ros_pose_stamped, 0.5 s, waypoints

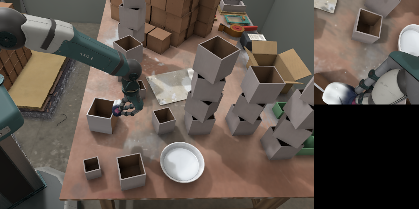R 246 536 962, -46 -38 -80, 62 51 -60, 0, tips 12 33 125, 23 45 124, 3 49 126. Base. Camera 775 180 1709, -46 48 -74, 65 75 8
pose: {position: {x: 0.2459, y: 0.5358, z: 0.9616}, orientation: {x: -0.404, y: -0.858, z: 0.287, w: 0.135}}
gripper: {position: 0.0000}
thumb: {thumb_x: 0.0124, thumb_y: 0.0334, thumb_z: 0.1248}
index: {index_x: 0.0231, index_y: 0.0450, index_z: 0.1239}
middle: {middle_x: 0.0030, middle_y: 0.0488, middle_z: 0.1259}
base: {forward: 0.0000, left: 0.0000, turn_left: 0.000}

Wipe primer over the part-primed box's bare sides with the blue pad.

pose: {position: {x: 0.2527, y: 0.5098, z: 0.9269}, orientation: {x: -0.405, y: -0.858, z: 0.287, w: 0.135}}
thumb: {thumb_x: 0.0166, thumb_y: 0.0531, thumb_z: 0.1184}
index: {index_x: 0.0197, index_y: 0.0375, index_z: 0.1208}
middle: {middle_x: 0.0043, middle_y: 0.0419, middle_z: 0.1223}
base: {forward: 0.0010, left: 0.0000, turn_left: 0.000}
